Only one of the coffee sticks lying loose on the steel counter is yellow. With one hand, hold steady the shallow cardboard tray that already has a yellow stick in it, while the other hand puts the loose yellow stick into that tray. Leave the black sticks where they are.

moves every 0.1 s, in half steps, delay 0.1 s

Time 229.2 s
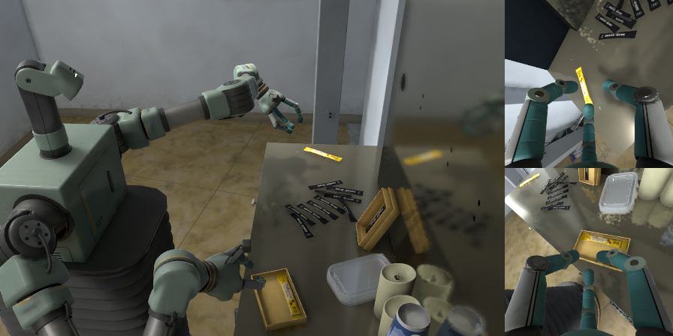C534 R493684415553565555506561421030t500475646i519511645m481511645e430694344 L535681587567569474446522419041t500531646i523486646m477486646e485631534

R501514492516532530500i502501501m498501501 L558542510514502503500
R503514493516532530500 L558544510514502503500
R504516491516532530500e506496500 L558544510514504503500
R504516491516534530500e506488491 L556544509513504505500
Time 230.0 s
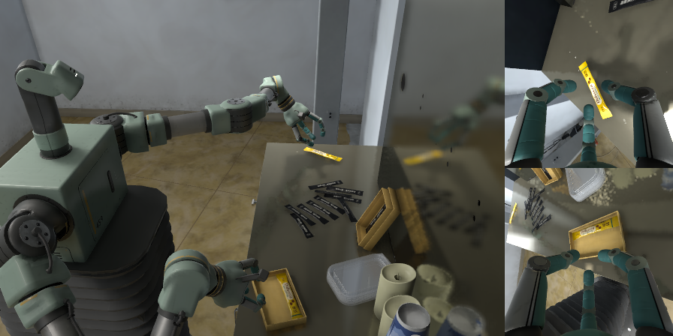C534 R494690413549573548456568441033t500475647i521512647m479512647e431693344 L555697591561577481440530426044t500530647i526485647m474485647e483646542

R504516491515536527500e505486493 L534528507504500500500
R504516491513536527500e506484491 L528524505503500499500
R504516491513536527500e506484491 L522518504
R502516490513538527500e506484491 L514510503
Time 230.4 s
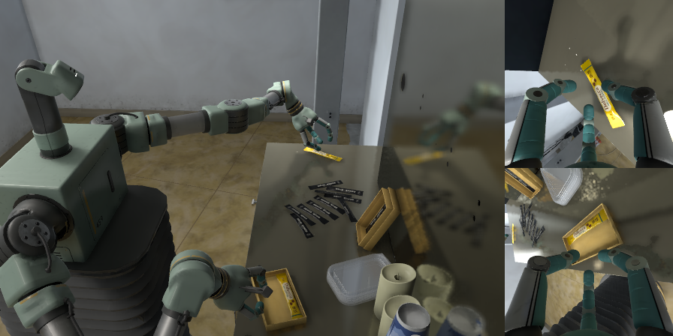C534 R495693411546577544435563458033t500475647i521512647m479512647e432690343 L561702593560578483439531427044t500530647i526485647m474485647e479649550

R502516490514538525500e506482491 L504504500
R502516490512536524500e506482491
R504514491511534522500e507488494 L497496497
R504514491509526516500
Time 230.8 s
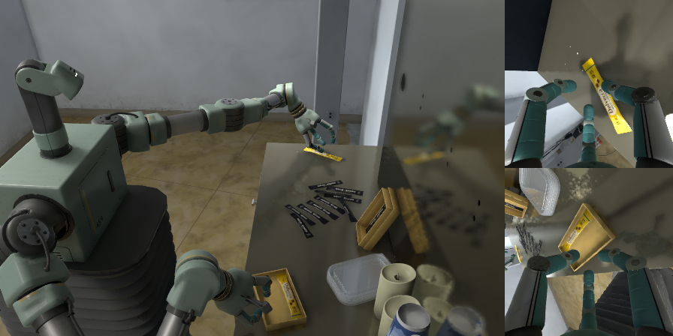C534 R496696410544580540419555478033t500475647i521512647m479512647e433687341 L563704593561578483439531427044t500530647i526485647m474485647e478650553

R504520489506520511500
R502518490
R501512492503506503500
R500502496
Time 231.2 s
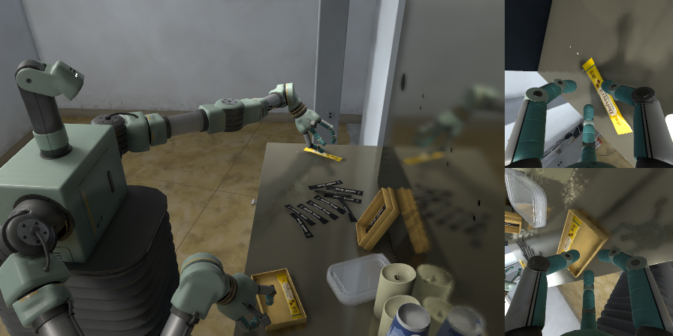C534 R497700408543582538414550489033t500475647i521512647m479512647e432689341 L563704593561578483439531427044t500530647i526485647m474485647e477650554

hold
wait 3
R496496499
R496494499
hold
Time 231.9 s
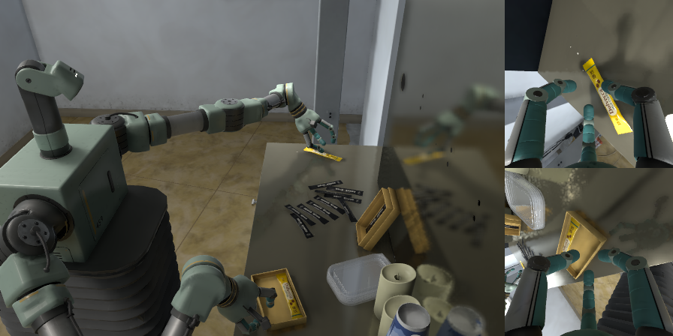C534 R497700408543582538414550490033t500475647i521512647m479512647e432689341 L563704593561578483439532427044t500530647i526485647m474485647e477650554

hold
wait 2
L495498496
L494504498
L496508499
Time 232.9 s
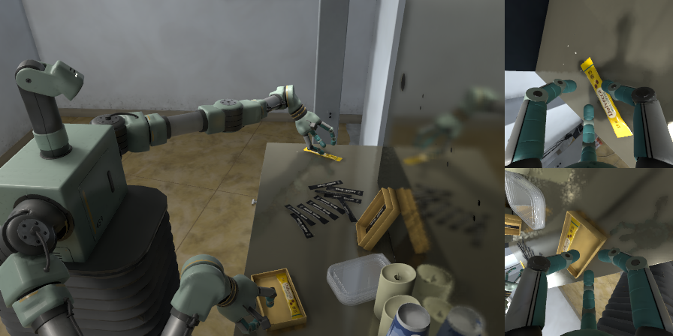C534 R497699408543582538414550490033t500475647i521512647m479512647e432688341 L563706593561578483439532427044t500530647i526485647m474485647e476652555

L495510496
L495508496
L494508498
L494506498
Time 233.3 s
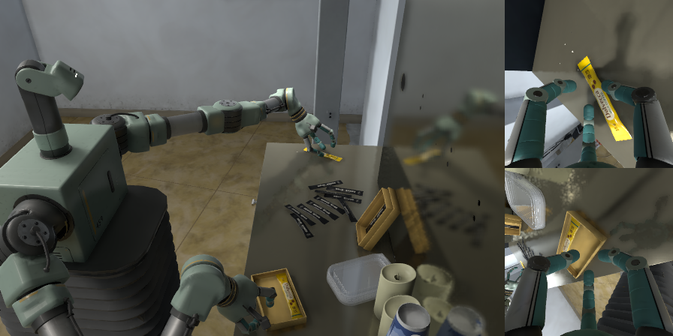C534 R497699408543582538414550490033t500475647i521512647m479512647e432688341 L563709593561578483439532427044t500530647i526485647m474485647e475653556

L495506496
L495506496
L493506495
L493506497
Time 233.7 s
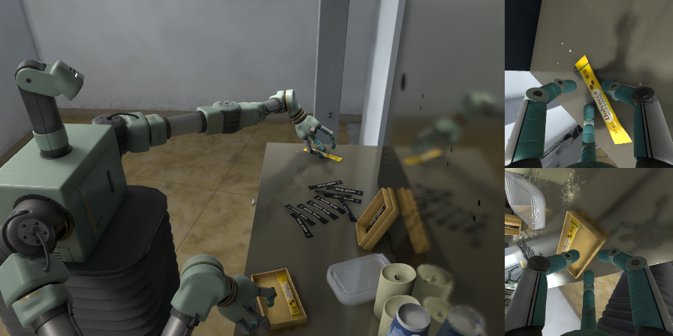C534 R497699408543582538414550490033t500475647i521512647m479512647e432688341 L564710593561578483439531427043t500529647i526485647m474485647e474654558

L494494498
hold
Lt500502501m499501500
hold
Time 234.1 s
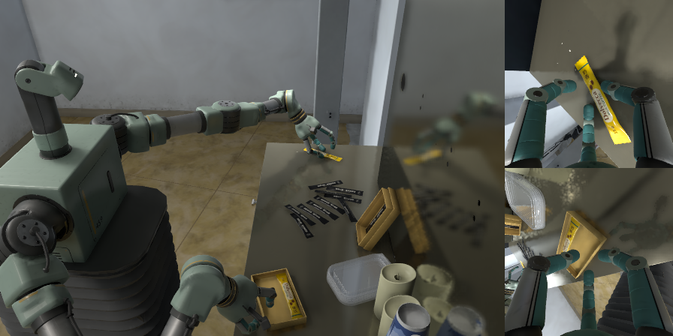C534 R497700408543582538414550490033t500475647i521512647m479512647e432688341 L564710593561578483439531427043t500529647i526485647m474485647e474654558

Lt500501500
hold
L493496495t500491500i493504500m508504500
L491498496t500488500i490506500m511506500
L491498496t500487500i489506500m511506500
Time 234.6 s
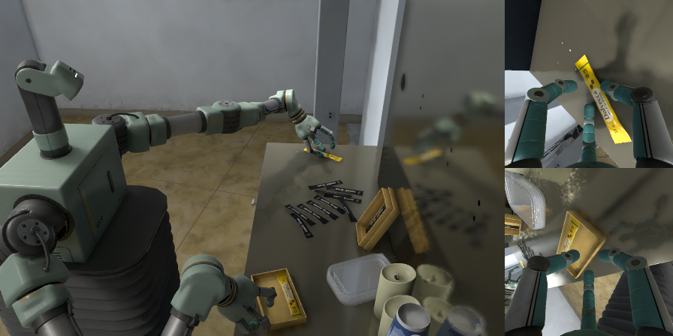C534 R497699408543582538414550490033t500475647i521512647m479512647e432688341 L563710593561578483439531427032t500523647i521488647m479488647e475654557

L490498498t500488500i489507500m511506500
L491500496t500497499i497502499m503502499
L490500498t500495498i494504497m506504497
L491500496t500495498i494503497m506504497
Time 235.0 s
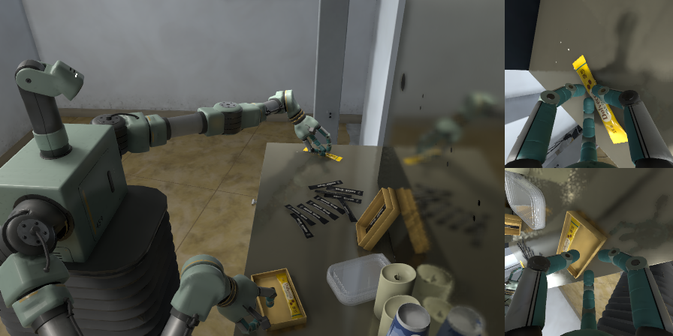C534 R497699408543582538414550490033t500475647i521512647m479512647e432688341 L563711594561578483439531427013t500514646i512493646m487492646e476654556

L490500498
hold
Li499501500
L493492497
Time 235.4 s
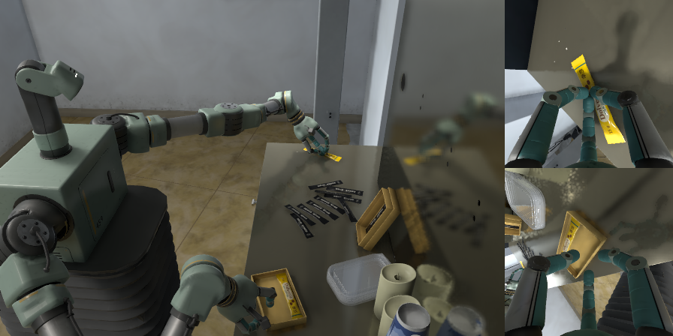C534 R497699408543582538414550490033t500475647i521512647m479512647e432688341 L562711594561578483439532427003t500510646i507496644m492495645e476655555

L493482497t500498499
L493468497m502502499
L494452498
L494442498
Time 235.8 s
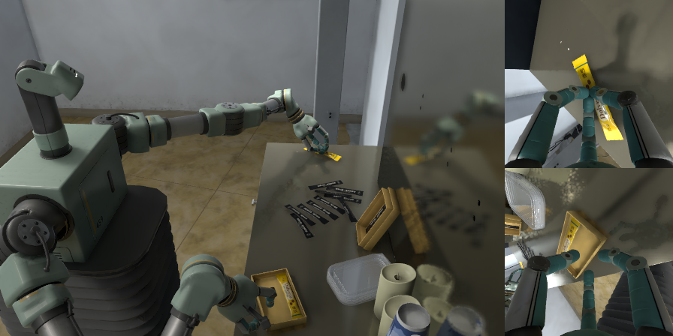C534 R497700408543582538414550490033t500475647i521512647m479512647e432688341 L561708594561578483439531427003t500510645i507496644m492495645e478653553

L495436496
L495446496
hold
hold
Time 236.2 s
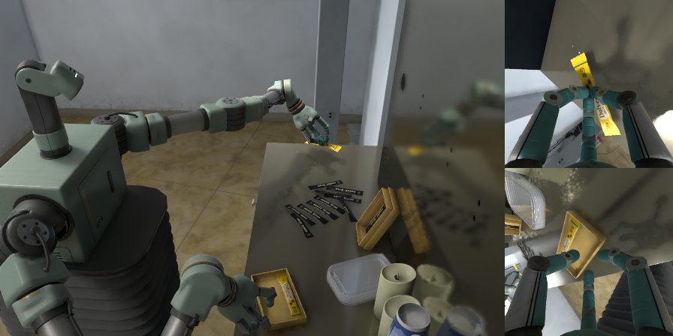C534 R497699408543582538414550490033t500475647i521512647m479512647e432688341 L561699594561578483439532427002t500510645i508496644m492495645e479648551

hold
L496494499
hold
hold
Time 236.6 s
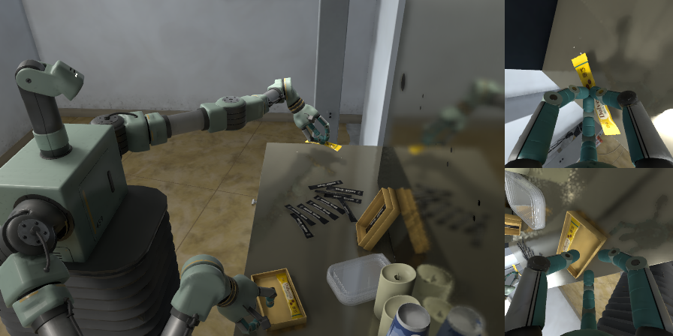C534 R497700408543582538414550490033t500475647i521512647m479512647e432688341 L561699594561578483439531427002t500510645i508496644m492495645e479647551

hold
R499520502 L491496475499502502500
R499542504 L486494454499504502500
R499554504 L479492423499508502500
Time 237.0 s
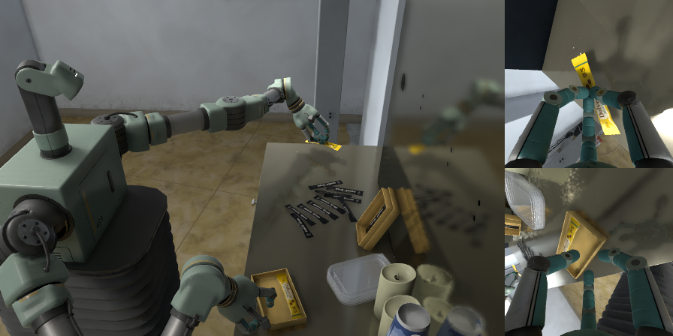C534 R497702408543582538414550490033t500475647i521512647m479512647e431690341 L561699591560578482438531427002t500510645i508496644m492495645e481647547

R497548501 L477490411499508502500
R497530501 L480492430e524516419
L488492461499504502500e507536460
Le495558496
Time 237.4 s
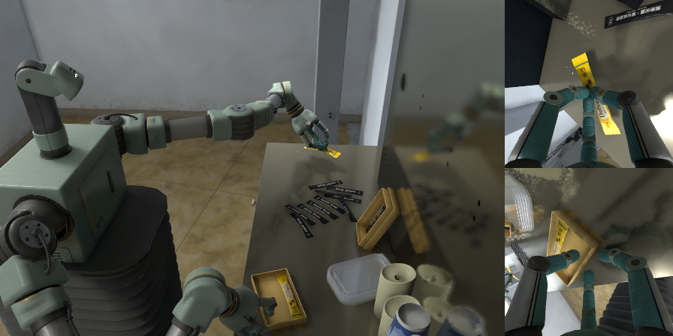C534 R497709408543582539414550490033t500475647i521512647m479512647e428694342 L558698580559578480436530429002t500510645i508496644m492495645e486648532

L496498499e490560509
Le488556515
Le484556518
Le483554521
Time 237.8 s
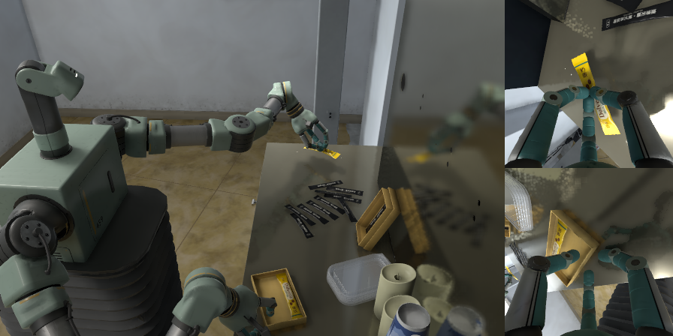C534 R497709409543582538414550490033t500475647i521512647m479512647e428694342 L558698580558579480435530430002t500510645i508496644m492495645e484658534

Le480552522
Le481546527
Le478544528
Rt500505500i496497500m505498500 L494496487500502500500e477546519
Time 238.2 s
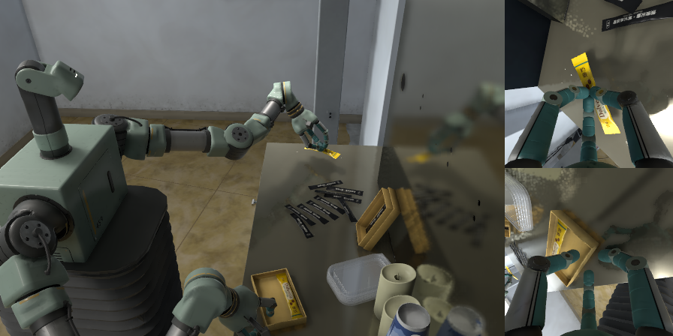C534 R497709409543582538414550490033t500475647i521512647m479512647e428694342 L558698580558579480435530430002t500510645i508496644m492495645e481666538

L485494447500506500500e488556482
R499498497t500505500i495497500m505498500 L476490404499510502500e491564447
R501500498t500505500i495498500m505497500 L468488373499514502500e493568424
Rt500505500i495498500m504497500 L466488362499514504500e487568424
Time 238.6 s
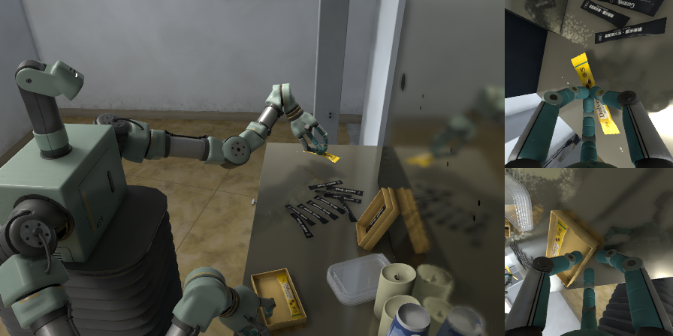C534 R497709409543582538414550490021t500481647i516509647m484510647e428694342 L555697568556579477432529433002t500510645i508496644m492495645e479677532

R500502500t500505500i495497500m505497500 L464490363499514504500e482566437
Rt500505500i495497500m505497500 L462490362499516504500e474566451
Rt500505500i495497500m505497500 L461492364499516504500e472560461
Rt500505500i495497500m505497500 L459492363497516503500
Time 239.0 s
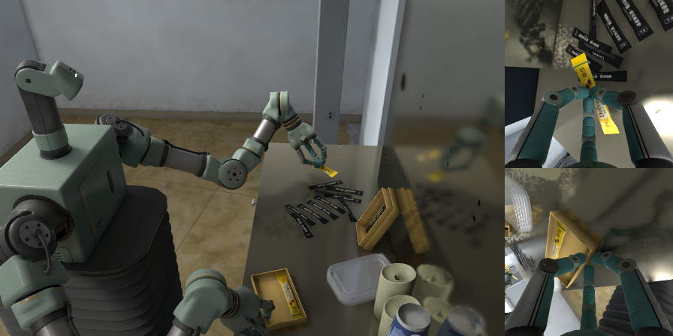C534 R497709409543582538414550490009t500488647i511506647m489506647e428694343 L549696545553580473426528439002t500510645i508496644m492495645e475689523

R498500499t500500499i495497500m505497500 L459492365496514505500
Rt500499499i495497499m505497499 L459492365498514506500e472544483
R500502500t500503499i497498498m503498498 L458492367499516504500e473540498
Rt500506499i497498497m503498497 L455496368499516504500e472536506
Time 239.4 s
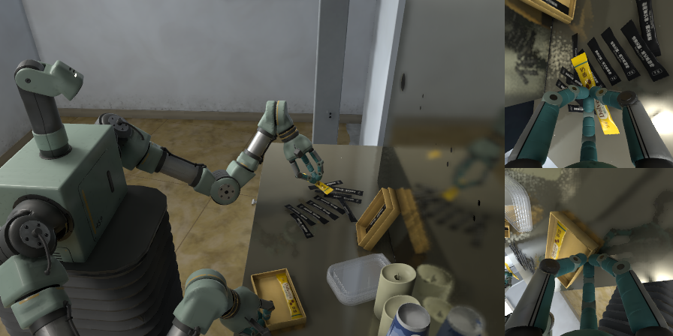C534 R497710409543582539414550490002t500488647i507504647m493503647e428694343 L543695522548581468421525445002t500510645i508496644m492495645e470697520

L454496368499516504500e478528502
L454498368498514506500e484520492
R497500501 L454498368499514504500e490514481
L454498368499516504500e495512470
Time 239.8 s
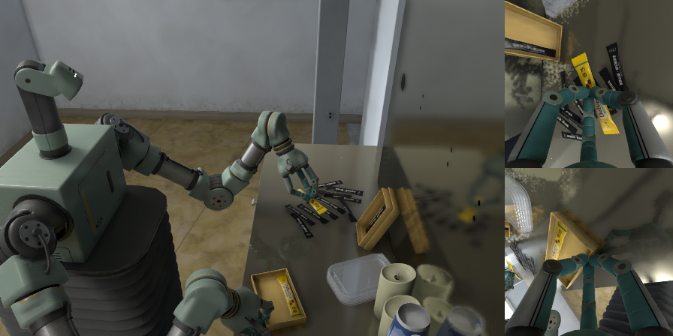C534 R497709409543582539414550490001t500490647i507505646m493503646e428694343 L536695499544582464416523451002t500510645i508496644m492495645e466701520

L453498369499516504500e496508462
L451500369499516504500e499506454
L450500371500514504500e499504448
L448502370500514504500e498504441
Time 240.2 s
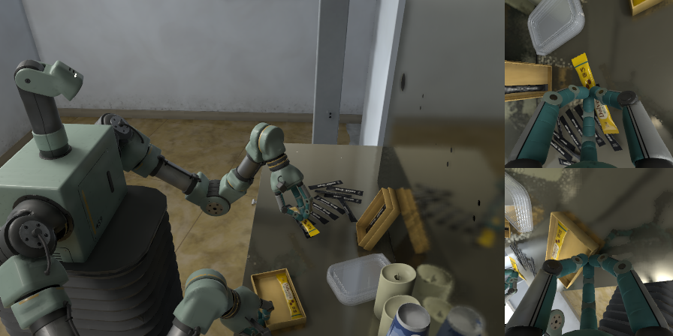C534 R497709409543582539414550490001t500490647i507504646m493503646e428694343 L528696477539583460411521459002t500510645i508496644m492495645e465703514

L448502372500514504500e498502435
L448502372500514504500e495502427
L446502371499516504500e490502421
L445502373499514504500
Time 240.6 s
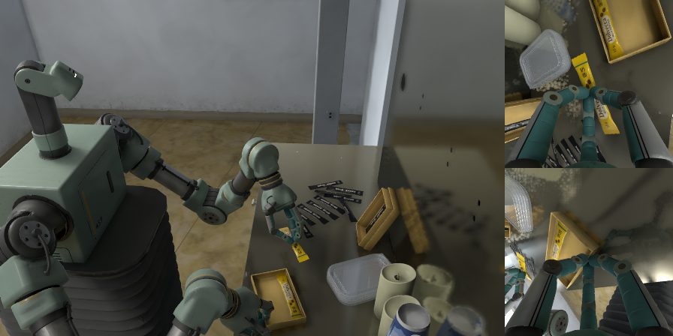C534 R497709409543582539414550490001t500490647i507504646m493503646e428694343 L519697455533584458408519466002t500510645i508496644m492495645e465703503

L447504378500514504500
L451504386501512503500
L455502401501512503500
L460502415499510502500
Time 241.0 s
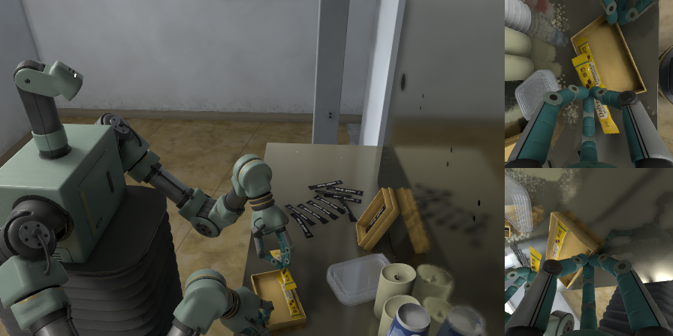C534 R497709409543582539414550490001t500490647i507504646m493503646e428694343 L511698435528585456405518473002t500510645i508496644m492495645e462703489

L470500434499508502500
L478500453499506502500
L487498473
hold
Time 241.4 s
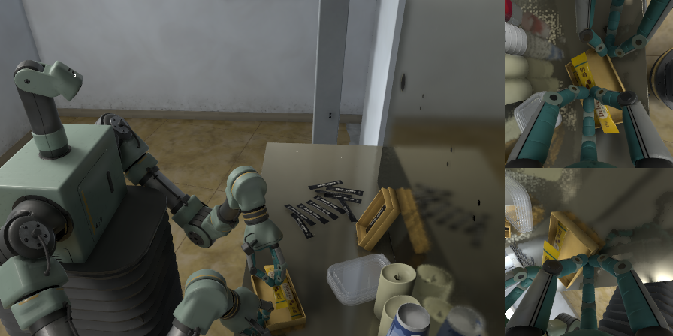C534 R497709408543582539414550490001t500490647i507504646m493503646e428694343 L507698426525586455404516477002t500510645i508496644m492495645e459703481

hold
hold
hold
hold
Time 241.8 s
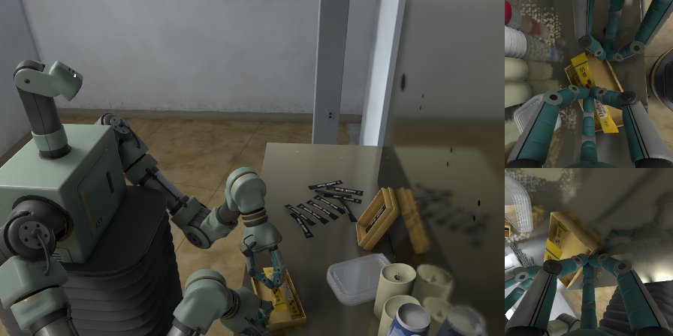C534 R497709409543582539414550490001t500490647i507504646m493503646e428694343 L507698425525585455404516477002t500510645i508496644m492495645e459703481

hold
L497494503
hold
hold
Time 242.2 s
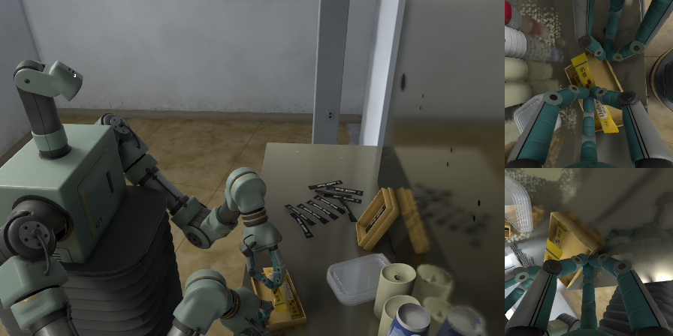C534 R497709409543582539414550490001t500490647i507504646m493503646e428694343 L506698425525585455404516477002t500510645i508496644m492495645e459703481

L499496504
hold
hold
hold
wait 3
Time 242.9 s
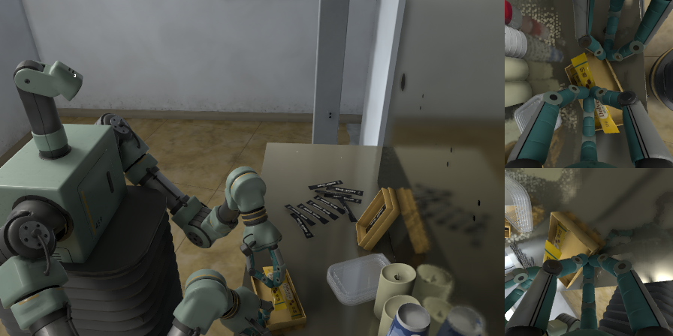C534 R497709409543582539414550490001t500490647i507504646m493503646e428694343 L506698426525585455404516477002t500510645i508496644m492495645e459702481

hold
hold
hold
hold
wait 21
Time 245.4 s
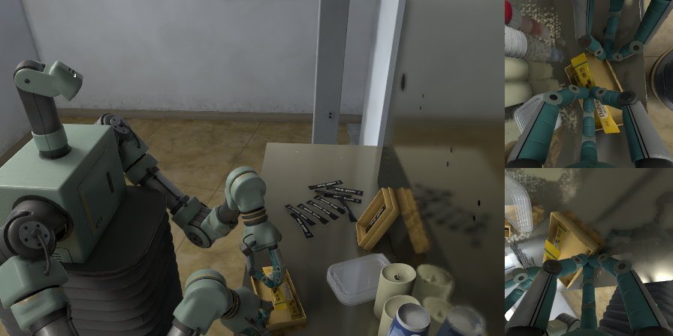C534 R497709409543582539414550490001t500490647i507504646m493503646e428694343 L506698426525585455404516477002t500510645i508496644m492495645e459702481

hold
hold
hold
hold
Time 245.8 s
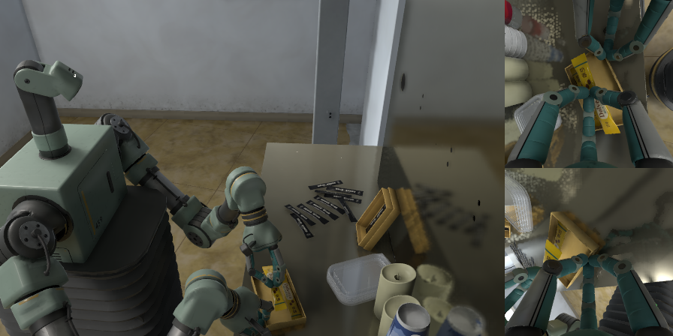C534 R497709409543582539414550490001t500490647i507504646m493503646e428694343 L506698426525585455404516477002t500510645i508496644m492495645e459702481

hold
hold
hold
hold
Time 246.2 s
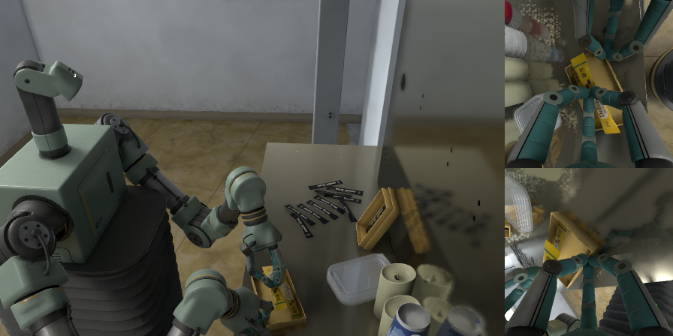C534 R497709409543582539414550490001t500490647i507504646m493503646e428694343 L506698426525585455404516477002t500510645i508496644m492495645e459702481

hold
hold
hold
hold
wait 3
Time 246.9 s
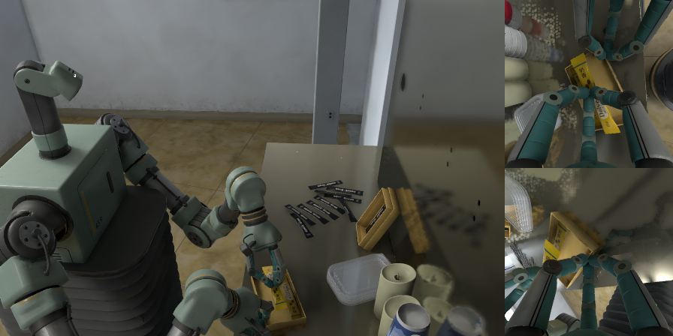C534 R497709409543582539414550490001t500490647i507504646m493503646e428694343 L506698426525585455404516477002t500510645i508496644m492495645e459702481

hold
hold
hold
hold
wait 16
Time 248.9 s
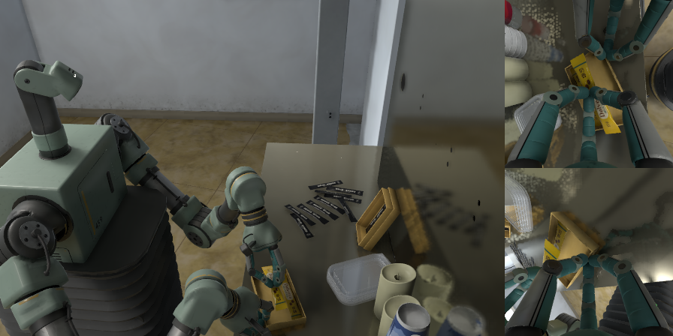C534 R497709409543582539414550490001t500490647i507504646m493503646e428694343 L506698426525585455404516477002t500510645i508496644m492495645e459702481

hold
hold
hold
hold
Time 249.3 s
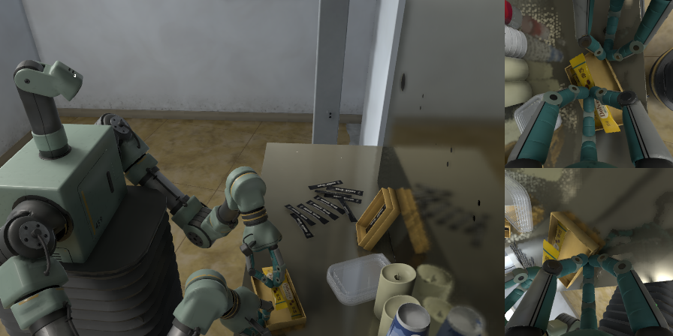C534 R497709409543582539414550490001t500490647i507504646m493503646e428694343 L506698426525585455404516477002t500510645i508496644m492495645e459702481

hold
hold
hold
hold
hold
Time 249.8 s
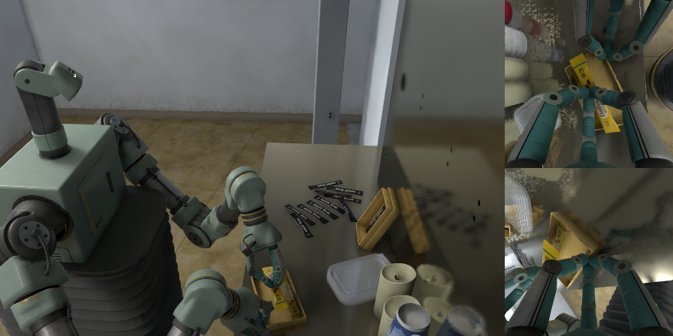C534 R497709409543582539414550490001t500490647i507504646m493503646e428694343 L506698426525585455404516477002t500510645i508496644m492495645e459702481

hold
hold
hold
hold
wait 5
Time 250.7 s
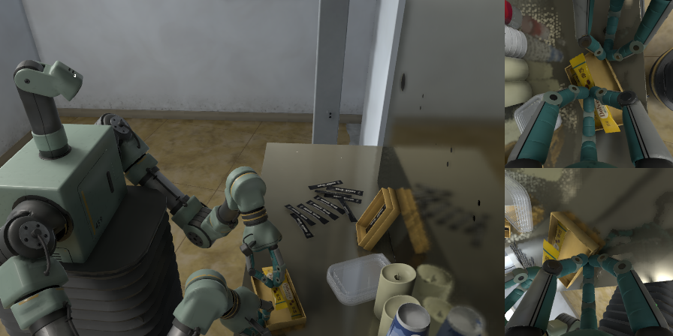C534 R497709409543582539414550490001t500490647i507504646m493503646e428694343 L506698426525585455404516477002t500510645i508496644m492495645e459702481

hold
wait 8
L501510498500498500500e488506491
L503522493500496500500e476514480
L503534493
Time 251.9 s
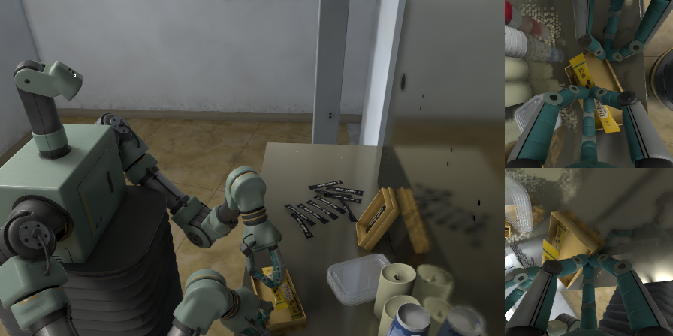C534 R497709409543582539414550490001t500490647i507504646m493503646e428694343 L507699425526585455404516477002t500510645i508496644m492495645e458703481

L502538494
L499530502500498500500
L500522506502498501500
L500514506504500501500
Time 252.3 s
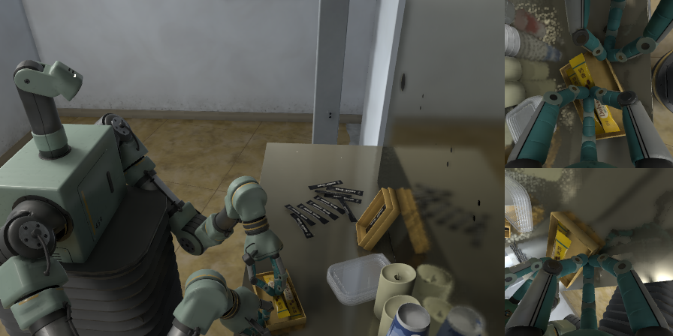C534 R497709408543582539414550490001t500490647i507504646m493503646e428694343 L507705424526586455404516475002t500510645i508496644m492495645e453707477

L499514504506500502500
L497514501508500501500
L498512499506500500500
hold
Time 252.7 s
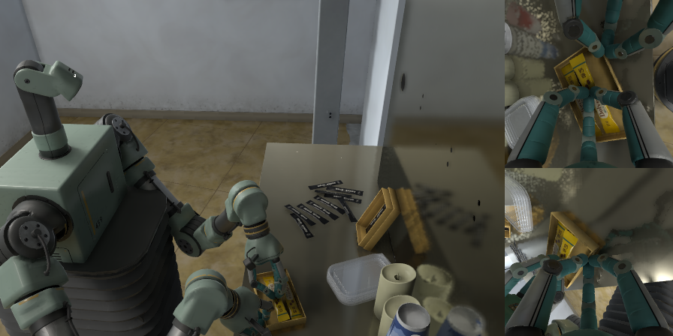C534 R497709409543582539414550490001t500490647i507504646m493503646e428694343 L507708425525587458404516476002t500510645i508496644m492495645e453707477

hold
hold
hold
hold
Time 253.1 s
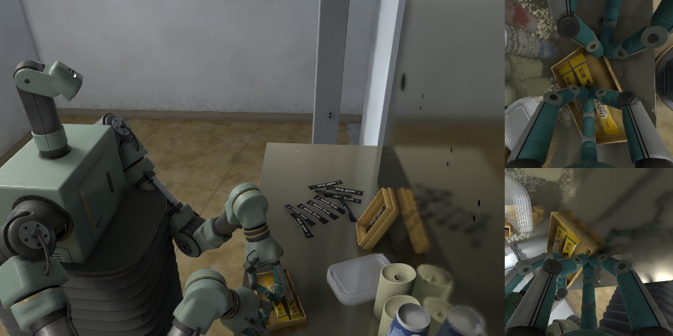C534 R497709409543582539414550490001t500490647i507504646m493503646e428694343 L507708425525588459404516476002t500510645i508496644m492495645e452707477

hold
hold
hold
hold
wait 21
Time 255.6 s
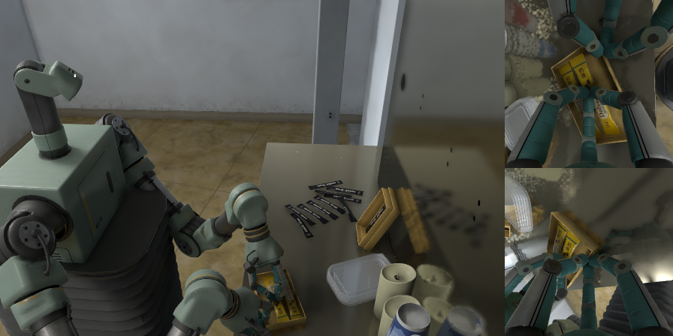C534 R497709409543582539414550490001t500490647i507504646m493503646e428694343 L507708425525588459404516476002t500510645i508496644m492495645e453707477

hold
hold
hold
hold
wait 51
